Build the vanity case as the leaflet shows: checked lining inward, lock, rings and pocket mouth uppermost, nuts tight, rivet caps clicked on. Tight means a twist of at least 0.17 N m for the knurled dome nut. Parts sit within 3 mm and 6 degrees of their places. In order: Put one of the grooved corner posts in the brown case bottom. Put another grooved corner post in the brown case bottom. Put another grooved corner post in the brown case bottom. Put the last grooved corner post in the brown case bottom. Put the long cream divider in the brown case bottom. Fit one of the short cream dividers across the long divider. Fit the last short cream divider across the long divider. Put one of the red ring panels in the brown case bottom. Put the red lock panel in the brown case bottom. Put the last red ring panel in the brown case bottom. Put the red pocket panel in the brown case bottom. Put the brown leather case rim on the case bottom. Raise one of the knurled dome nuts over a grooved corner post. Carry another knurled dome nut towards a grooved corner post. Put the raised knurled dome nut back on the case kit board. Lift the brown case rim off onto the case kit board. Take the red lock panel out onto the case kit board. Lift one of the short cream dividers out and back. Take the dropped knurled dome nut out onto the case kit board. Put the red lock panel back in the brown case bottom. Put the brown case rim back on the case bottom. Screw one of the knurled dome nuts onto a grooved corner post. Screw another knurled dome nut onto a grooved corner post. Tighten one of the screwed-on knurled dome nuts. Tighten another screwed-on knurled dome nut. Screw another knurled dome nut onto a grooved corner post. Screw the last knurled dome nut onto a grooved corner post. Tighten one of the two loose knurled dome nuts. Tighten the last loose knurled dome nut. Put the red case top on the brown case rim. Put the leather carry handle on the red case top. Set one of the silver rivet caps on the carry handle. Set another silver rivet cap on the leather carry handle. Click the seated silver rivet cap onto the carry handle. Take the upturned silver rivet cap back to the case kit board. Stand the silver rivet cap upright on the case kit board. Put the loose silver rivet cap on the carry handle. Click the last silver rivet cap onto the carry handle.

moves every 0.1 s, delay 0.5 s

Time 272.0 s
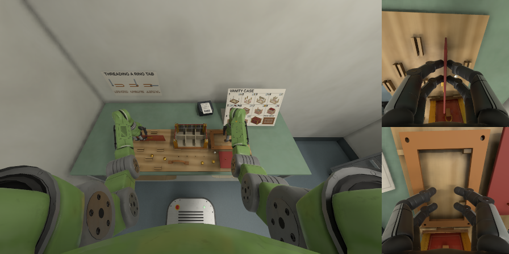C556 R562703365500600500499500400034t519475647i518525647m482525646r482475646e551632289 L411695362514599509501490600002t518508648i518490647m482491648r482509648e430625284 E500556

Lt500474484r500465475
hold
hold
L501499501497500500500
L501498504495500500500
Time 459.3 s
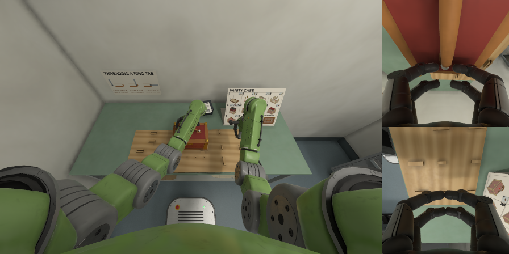C556 R570671353500600500500500600000t518492630i518506629m482507630r482493630e553631280 L474680365451587500501500400023t518520631i518480631m482482631r482518631e470624295 E500556

Rt500498501i500501501m500500499r500499500 L499493498500500493500t500495500i500505500m500505500r500495500
Ri500502501m500501500 L499495498500500486500i500505500m500505500
L498497498500500482500t500496500i500505500m500505500r500495500
Rt501502498i500497498m500496498r500504498 L498499499500500482500t500497500i500505500m500505500r500495500
Rt501507495i500490493m500489493r500511493 L499501499500500483500t500497500i500505500m500505500r500495500
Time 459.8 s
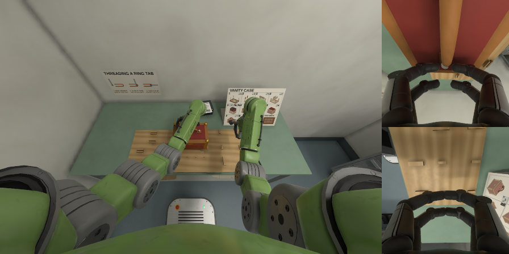C556 R570671353500600500500500600000t518493629i518504628m482506629r482494629e553631280 L474679365451587500501500400020t518518631i518482631m482482631r482518630e470624295 E500556

Rt500511492i500483488m500483488r500518488 L499502499500500485500t500496500i500505500m500505500r500495500
Rt500509495i500487491m500486491r500514491 L499503499500500490500t500496500i500505500m500505500r500495500
R500499499t500504498i500494496m500492495r500508495 L499504499t500496500i500505500m500505500r500495500
Rt500499501i500500499m500498499r500502499 L500505498t500496500
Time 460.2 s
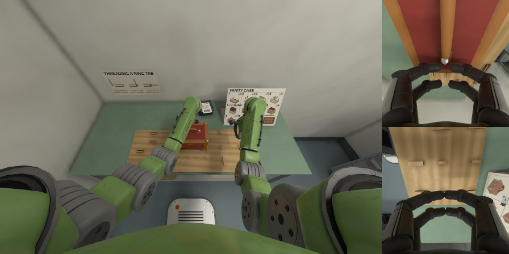C556 R570671353500600500500500600000t518491630i518506629m482507629r482493629e552631280 L475677365470595500500500400009t518513631i518487631m482488631r482513630e464627293 E500556

Rt500497501i500503501m500501500r500499500 L500508497t500495499
L500510497t501495496i500509495m500509494r500492495
L499513498t501490493i500516490m500516488r500485489
Rt500505498i500493497m500493496r500507496 Lt500487491i500521486m500521484r500480485
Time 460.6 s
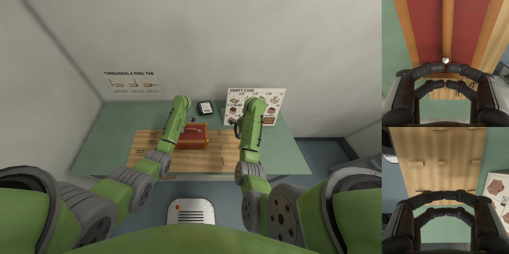C556 R570671353500600500500500600000t518493628i518504628m482506629r482494629e553631281 L475678365488599500500500400001t518509631i518492631m482493631r482507631e460629292 E500556

Rt500510494i500486491m500486491r500514491 L501509498i500517490
Rt500512493i500484489m500483489r500516489 L501503498
Rt500506496i500490494m500489493r500511493 L501497498t500489495m500519486
Rt500501499i500496498m500495497r500505497 L501497498
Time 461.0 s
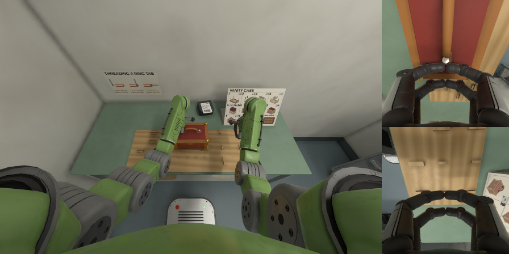C556 R570671353500600500500500600000t519491629i518507629m482507629r482493629e553631282 L475679366489599501500501400001t518508630i518492630m482495631r482506631e460629293 E500556

Rt500497502i500502502m500501501r500499501 L501498498
Rt500497501i500503501 Li500517489
hold
Rt500502499i500497498m500496498r500504498
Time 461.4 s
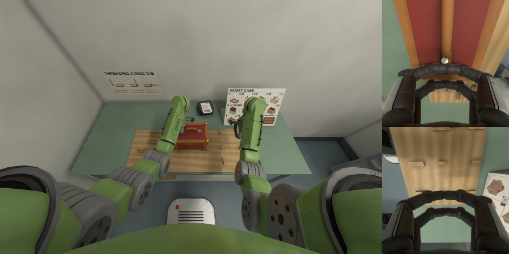C556 R570671353500600500500500600000t519494628i518504628m482506628r482494628e553631282 L475679366489599500500500400000t518506628i518495628m482495630r482506630e460629293 E500556

Rt500508495i500489493m500489492r500511492 L500503499500499501500t500492495i500512492m500515490r500485491
Rt500512492i500483488m500483487r500517487 L500507499t500494497i500510494m500513492r500488493
Rt500509494i500487491m500487490r500513490 L500510498t500493496i500512493m500514491r500486491
Rt500504498i500494496m500492495r500508495 L500513497t500491496i500514492m500516489r500484490
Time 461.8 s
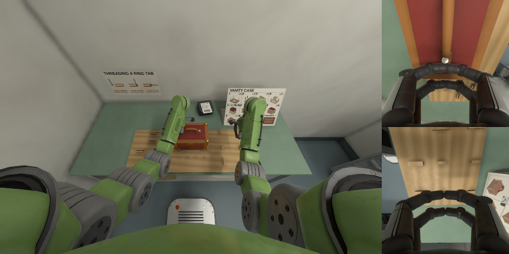C556 R570671353500600500500500600000t519491629i518506629m482507629r482493629e553631280 L475678365488599500500500400000t518506629i518496629m482495630r482506630e460629292 E500556

Rt500499501i500499500m500498499r500502499 L500513497t500490495i500515491m500518487r500482488
Rt500497502i500503502m500501501r500499501 L500512497t500489495i500517490m500520485r500480486
L500505497i500517491
Ri500502501 L500498497
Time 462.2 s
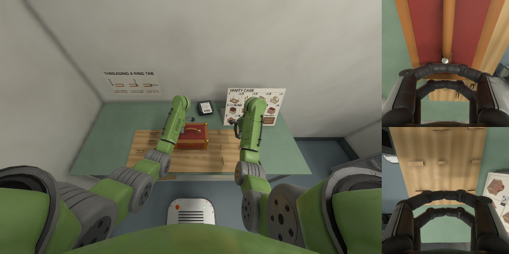C556 R570671353500600500500500600000t519493628i518504627m482506628r482494628e553631281 L475679366488599500501501400000t518506628i518496628m482495630r482506630e460629293 E500556

Rt500505497i500494496m500494496r500507496 L500498498
Rt500510493i500486490m500487490r500514490 Li500517489
Rt500512492i500483488m500484488r500516488
Rt500508495i500488492m500487491r500513491
